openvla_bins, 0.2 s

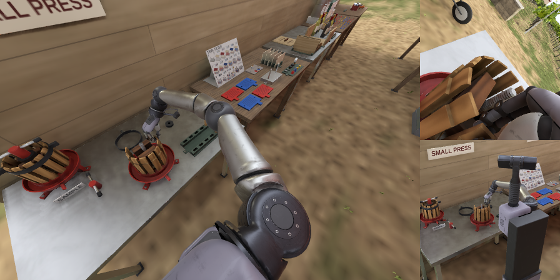R -254 -9 655, -1 63 78, -68 57 -47, 6, tips 12 29 105, 20 47 106, 6 47 106, -9 36 47. Base. Head -40 52. Camera 712, 0 -61 -79

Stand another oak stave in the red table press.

128 128 128 128 128 128 33 128 125 128 128 130 128 128 131 128 128 128 128 128 128 128 128 128
